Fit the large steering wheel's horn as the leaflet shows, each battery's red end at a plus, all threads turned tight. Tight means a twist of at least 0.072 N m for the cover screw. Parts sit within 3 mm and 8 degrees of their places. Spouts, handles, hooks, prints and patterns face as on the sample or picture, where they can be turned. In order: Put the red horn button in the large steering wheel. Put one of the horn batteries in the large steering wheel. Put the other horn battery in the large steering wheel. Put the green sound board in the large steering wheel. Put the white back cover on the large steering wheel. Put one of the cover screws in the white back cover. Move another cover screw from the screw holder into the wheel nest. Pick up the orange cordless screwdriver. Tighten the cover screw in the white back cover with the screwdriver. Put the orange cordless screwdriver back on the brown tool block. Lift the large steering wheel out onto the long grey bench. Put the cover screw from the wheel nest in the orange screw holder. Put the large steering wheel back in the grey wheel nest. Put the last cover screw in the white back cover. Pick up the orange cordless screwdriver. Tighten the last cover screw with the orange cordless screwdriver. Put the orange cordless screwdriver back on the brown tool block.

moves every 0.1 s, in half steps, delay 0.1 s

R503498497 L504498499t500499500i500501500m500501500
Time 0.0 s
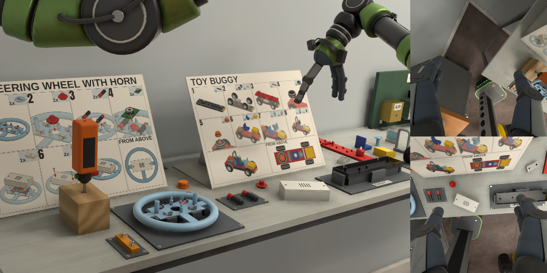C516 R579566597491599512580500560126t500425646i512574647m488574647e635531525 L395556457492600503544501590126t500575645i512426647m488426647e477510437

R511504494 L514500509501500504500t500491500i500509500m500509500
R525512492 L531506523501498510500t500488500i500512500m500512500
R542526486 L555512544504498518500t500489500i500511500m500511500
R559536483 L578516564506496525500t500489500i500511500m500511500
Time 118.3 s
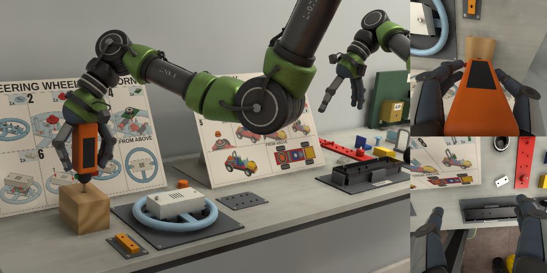C516 R601578629491599512580500560126t500425646i512574647m488574647e649540553 L445593518500600499420499441053t500536645i512466647m488466647e534548487

Lt500495500i500505500m500505500
hold
Lt500495500i500505500m500505500
Lt500495500i500505500m500505500
Lt500495500i500505500m500505500
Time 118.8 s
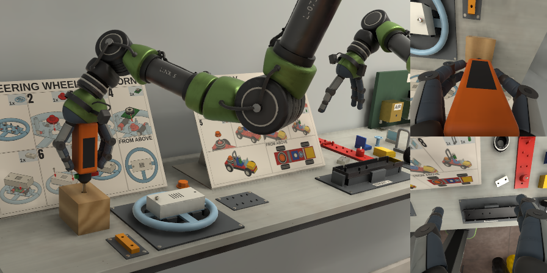C516 R601578629491599512580500560126t500425646i512574647m488574647e649540553 L445593518500600499420499441045t500532645i512470647m488470647e534548487

Lt500495500i500505500m500505500
Lt500499500i500501500m500501500
Lt500488497i500509498m500509498
Lt500477491i500518494m500518494
Lt500468486i500526491m500525491
Li500525491
Li500526491m500526491
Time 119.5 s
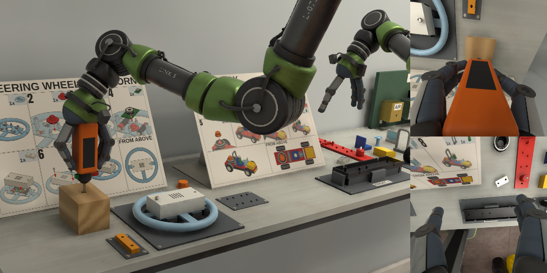C516 R601578629491599512580500560126t500425646i512574647m488574647e649540553 L445593518500600499420499441036t500526645i512474647m488474646e534548487

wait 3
L501480499
L501462499
L501436499
L504420499500502500500
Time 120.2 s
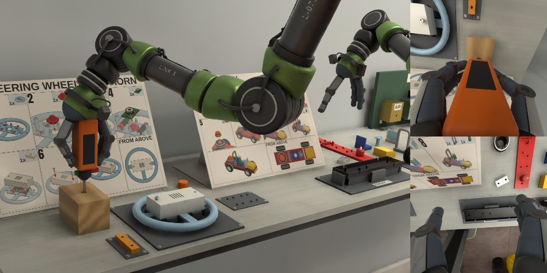C516 R601578629491599512580500560126t500425646i512574647m488574647e649540553 L445591518500600499420499441035t500527645i512474647m488474646e534548487

L514410500500506500500
L527414501500510500500
L551428506500518500500
L575446507500528500500
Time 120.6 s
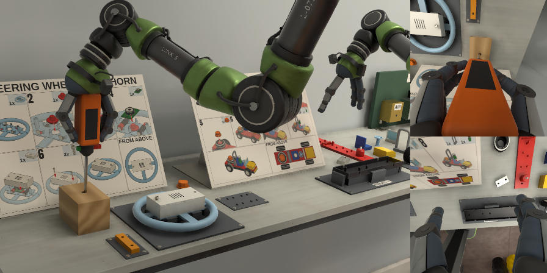C516 R601578629491599512580500560126t500425646i512574647m488574647e649540553 L447577518499600499417499444035t500527645i512474647m488474646e533548487

L599464509500538500500
L612480510500544500500
L619494512500546497500
L619506512500546497500
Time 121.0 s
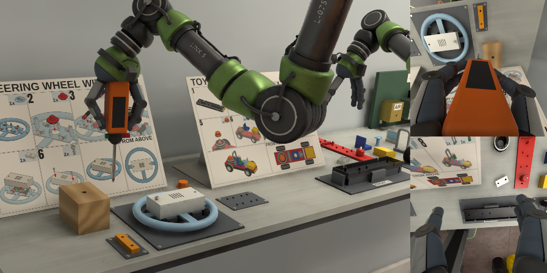C516 R601578629491599512580500560126t500425646i512574647m488574647e649540553 L463571520499600500407499463035t500527645i512474647m488474646e543551483

L606516510500542497500
L586524507500534500500
L559526506501524499500
L535524501501514499500
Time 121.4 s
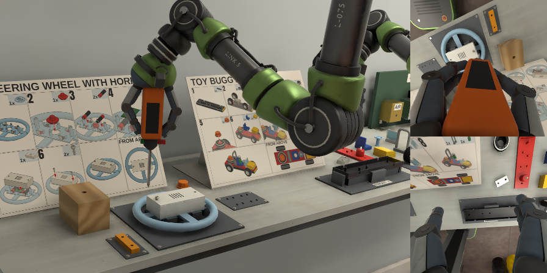C516 R601578629491599512580500560126t500425646i512574647m488574647e649540553 L480574522499600499401499485035t500527645i512474647m488474646e557553475

L517514500
L507506499
hold
hold
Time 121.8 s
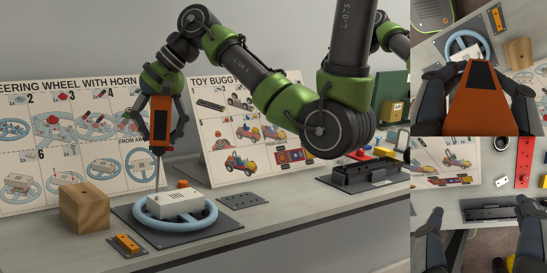C516 R601578629491599512580500560126t500425646i512574647m488574647e649540553 L483577522500600500401500489035t500527645i512474647m488474646e561553471

hold
L501500499
L501504499
L501508499
L501508499
L503508497
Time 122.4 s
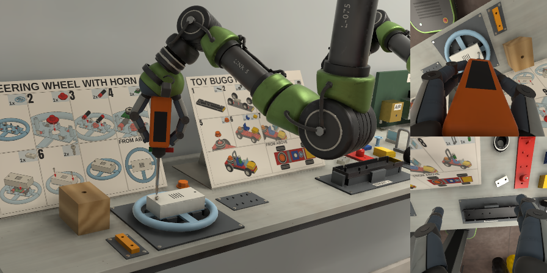C516 R601578629491599512580500560126t500425646i512574647m488574647e649540553 L483578523500600500401500489035t500527645i512474647m488474646e561553471

L503508497
L503508497
L501510499
L501514499
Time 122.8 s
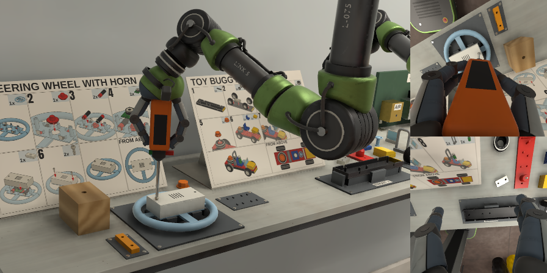C516 R601578629491599512580500560126t500425646i512574647m488574647e649540553 L483580523500600500401500489035t500527645i512474647m488474646e562553471

L501516499
L500518497499500499500
hold
L500518497
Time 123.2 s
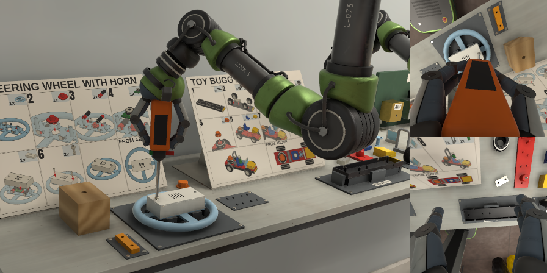C516 R602578629491599512580500560126t500425646i512574647m488574647e649540553 L483580523500600500401500489035t500526644i512474646m488474646e562553471

hold
hold
hold
hold
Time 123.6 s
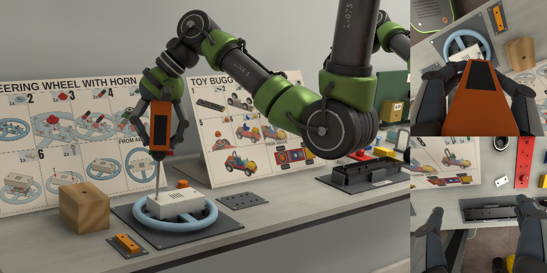C516 R602579629491599512580500560126t500425646i512574647m488574647e649540553 L483580523500600500401500489035t500526644i512474646m488474646e562553471

hold
hold
hold
L500518497
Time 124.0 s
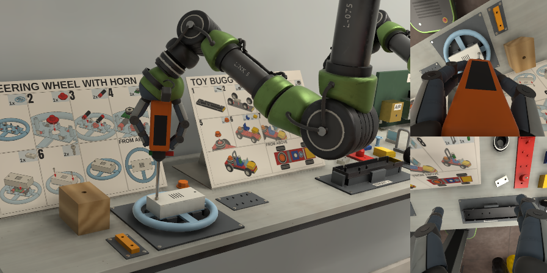C516 R602578629491599512580500560126t500425646i512574647m488574647e649540553 L483580523500600500401500489035t500526644i512474646m488474646e562553471

hold
hold
hold
hold
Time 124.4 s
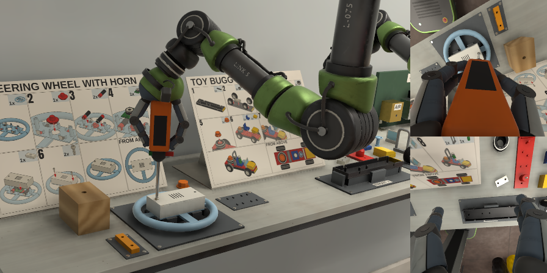C516 R602578629491599512580500560126t500425646i512574647m488574647e649540553 L483580523500600500401500489035t500526644i512474646m488474646e561553471

hold
hold
hold
hold
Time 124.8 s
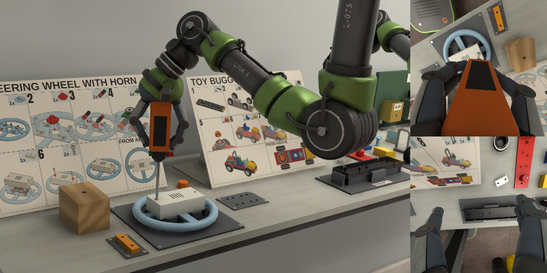C516 R602578629491599512580500560126t500425646i512574647m488574647e649540553 L483581523500600500401500489035t500526644i512474646m488474646e561553471

hold
L503514497
hold
hold
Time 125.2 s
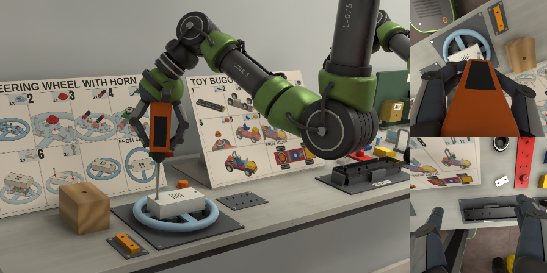C516 R602578629491599512580500560126t500425646i512574647m488574647e649540553 L483581523500600500401500488035t500526644i512474646m488474646e562553471

hold
hold
hold
hold
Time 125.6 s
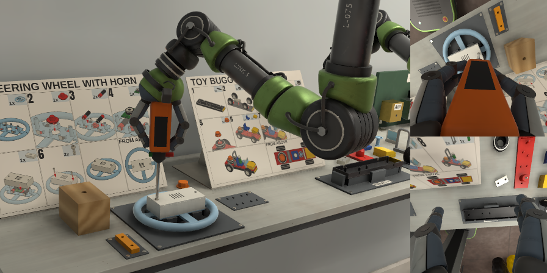C516 R602578629491599512580500560126t500425646i512574647m488574647e649540553 L483581523500600500401500487035t500526644i512474646m488474646e562553471

hold
hold
L500506497500494500500
L500498497500486500500
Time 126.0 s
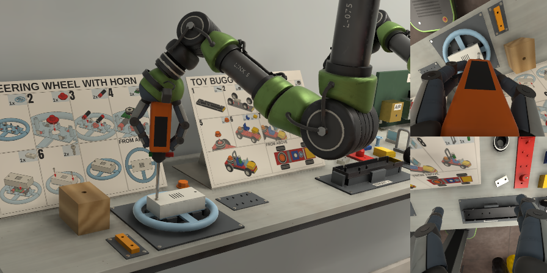C516 R602578629491599512580500560126t500425646i512574647m488574647e649540553 L483581523500600500401500488035t500526644i512474646m488474646e562553471

L500494497500482500500
L500490497499484499500
L503486497500490500500
L503484497
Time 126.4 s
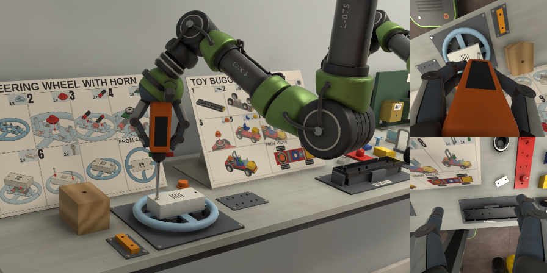C516 R601578629491599512580500560126t500425646i512574647m488574647e649540553 L483581523501600500402501479035t500526644i512474647m488474646e561553472

L503486497499498501500
L501488499
hold
hold
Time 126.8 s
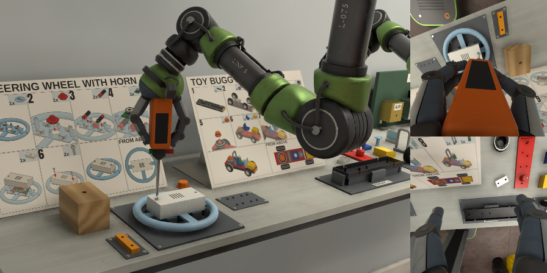C516 R601578629491599512580500560126t500425646i512574647m488574647e649540553 L483579522500600499403500477035t500527644i512474647m488474646e560553472

L501496499
hold
hold
hold
L496486499500498500500
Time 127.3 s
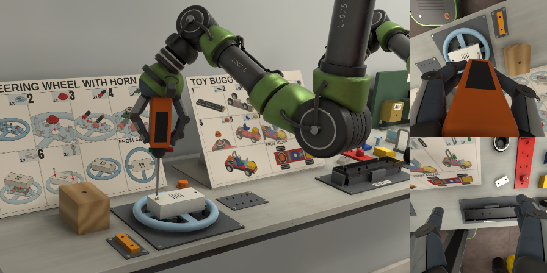C516 R601578629491599512580500560126t500425646i512574647m488574647e649540553 L483578522500600499403500477035t500527644i512474647m488474646e560553473

L486472497500494500500
L463462494501488501500
L439460490501482501500
L410466488500474500500
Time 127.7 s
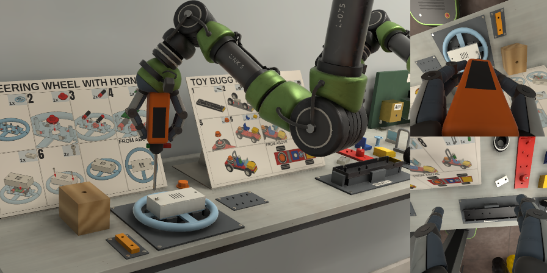C516 R601578629491599512580500560126t500425646i512574647m488574647e649540553 L481575522500600499403500474035t500527644i512474647m488474646e557553475

L390476486500468500500
L377490484500464500500
L378502483500462500500
L391512484500466500500
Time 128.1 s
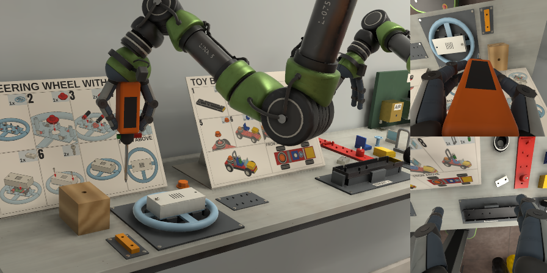C516 R601578629491599512580500560126t500425646i512574647m488574647e649540553 L463571520501600499409501458035t500527644i512474647m488474646e544551483

L412518486501472501500
L442522490500482503500
L467520493500490503500
L486512497
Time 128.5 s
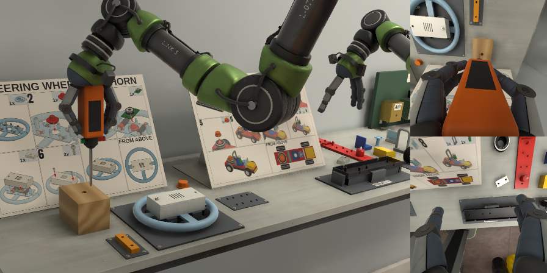C516 R601578629491599512580500560126t500425646i512574647m488574647e649540553 L447575518502600500418501443035t500527644i512474647m488474646e532547488

hold
hold
hold
hold
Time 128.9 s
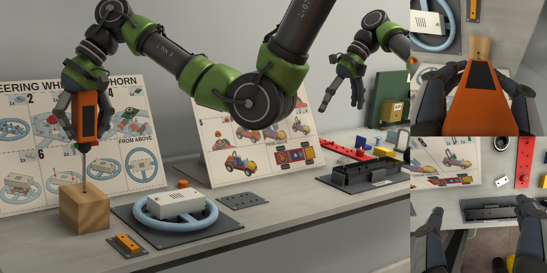C516 R601578629491599512580500560126t500425646i512574647m488574647e649540553 L445577518501600500419500442035t500527644i512474647m488474646e531547488

L504498499500498500500
L504500499
L504504499
L503508500
L503510500
L503508500
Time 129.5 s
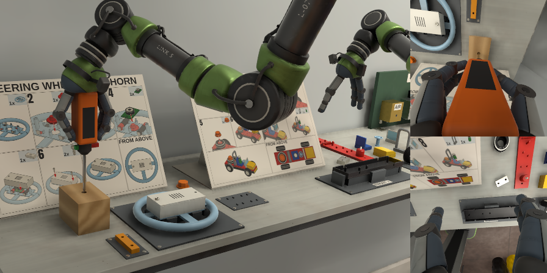C516 R601578629491599512580500560126t500425646i512574647m488574647e649540553 L445578518501600500419500441035t500527644i512474647m488474646e531547488

L504504499
hold
hold
hold
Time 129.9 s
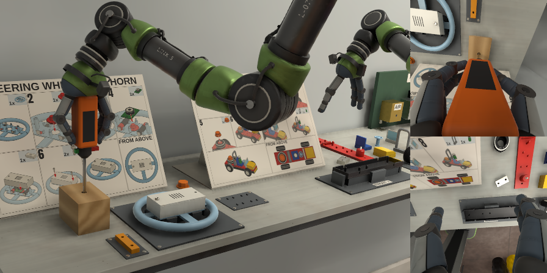C516 R601578629491599512580500560126t500425646i512574647m488574647e649540553 L445580518501600500419500441035t500527644i512474647m488474646e532547488

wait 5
L504508499
L504522499
L504538499
L503548500
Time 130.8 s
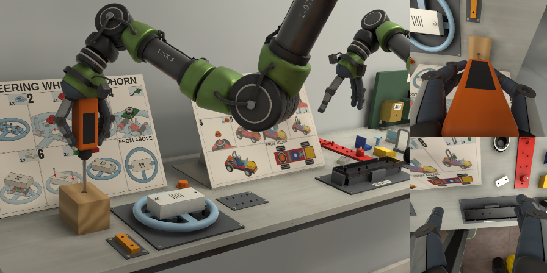C516 R601578629491599512580500560126t500425646i512574647m488574647e649540553 L445581518501600500419500441035t500527644i512474647m488474646e532547488

L503550500
L503546500
L504534499
L504522499
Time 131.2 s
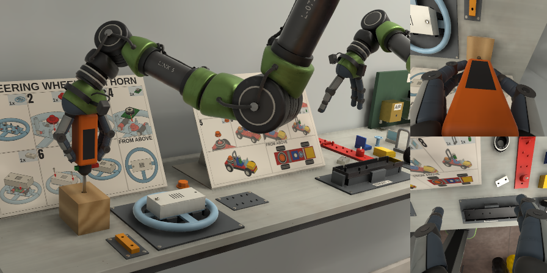C516 R601578629491599512580500560126t500425646i512574647m488574647e649540553 L445589518501600499419500441035t500527644i512474647m488474646e534548487

L504510499
hold
hold
hold
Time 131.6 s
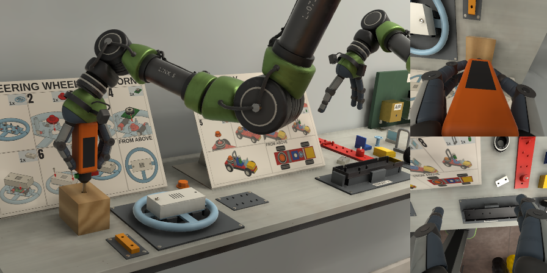C516 R601578629491599512580500560126t500425646i512574647m488574647e649540553 L445593518501600499419500441035t500527644i512474647m488474646e534548487

L503498500t500476491i500519494m500519494
Lt500492498i500507499m500507499
Lt500501500i500499500m500499500
Lt500502500i500498500m500498500
Lt500502500i500497500m500497500
L503498497t500503500i500496500m500496500
Lt500507500i500493500m500493500
hold
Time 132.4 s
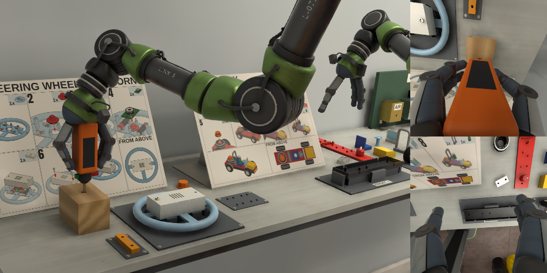C516 R601578629491599512580500560126t500425646i512574647m488574647e649540553 L445593518501600500419500441044t500531645i512470647m488470647e534548487

Lt500504501
L501498499
hold
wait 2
L501476499t500504500i500496500m500496500
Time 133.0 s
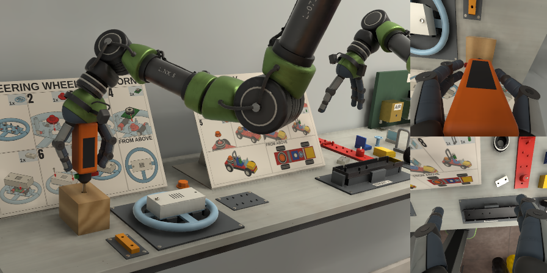C516 R601578629491599512580500560126t500425646i512574647m488574647e649540553 L445593518501600500419500441054t500536646i512465647m488465647e534548487

L501452499t500512500i500487500m500487500
L501420499t500520500i500479500m500479500
L504400499t500525500i500474500m500474500
L504388499500498503500t500526500i500473500m500473500
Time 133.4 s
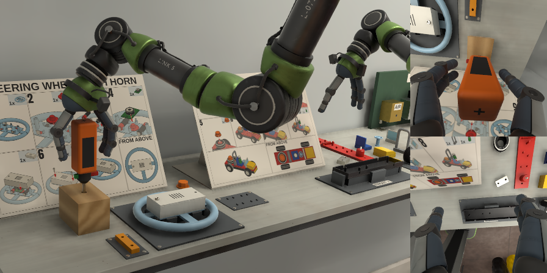C516 R601578629491599512580500560126t500425646i512574647m488574647e649540553 L445585518501600500419500441082t500550646i512451647m488451647e533548487

L504388499501496504500t500516500i500484500m500484500
L508404497504492507500t500511499i500489499m500489499
L511426494507486513500t500505499
L517452492511480520500
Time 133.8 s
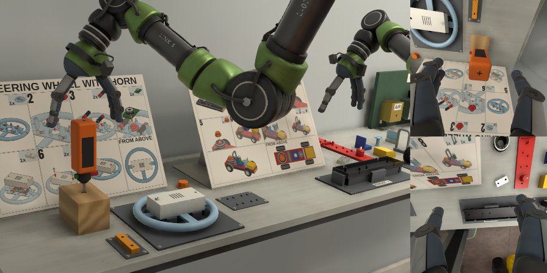C516 R601578629491599512580500560126t500425646i512574647m488574647e649540553 L446568518497600501421499439126t500572646i512429647m488429647e530547489

L520474492516474524500
L524490490518470527500
L523498492520466528500
L523502492521466530500
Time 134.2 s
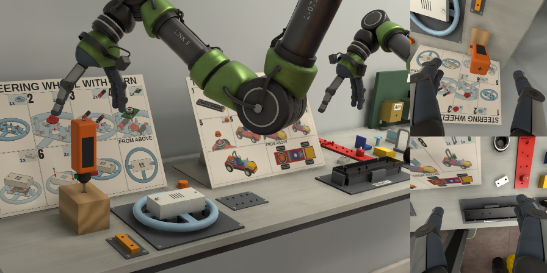C516 R601578629491599512580500560126t500425646i512574647m488574647e649540553 L448563517483598508432494427126t500574645i512427647m488427647e535548487

L521504493523466528500
L523506494524468527500
L523506494525468526500
L524508496527468524500
